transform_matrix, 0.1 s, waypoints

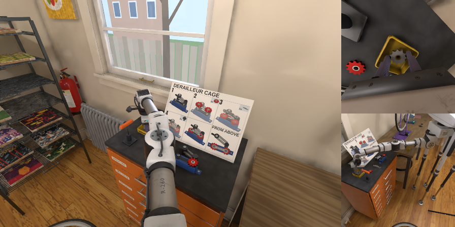R 998 27 27, 18 1 -98, 98 6 18, 44. Base. Head -8 33. Camera 258 -12 595, 83 -12 -55, -14 -99 0
matrix: -0.061 0.982 0.178 0.998 0.998 0.060 0.008 0.027 -0.003 0.178 -0.984 0.027; gripper: 0.044
base: 0.000 0.000 0.000
head: -0.138 0.577

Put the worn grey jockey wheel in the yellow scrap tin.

matrix: -0.060 0.982 0.177 0.998 0.998 0.060 0.009 0.027 -0.002 0.178 -0.984 0.024; gripper: 0.051
head: -0.130 0.585
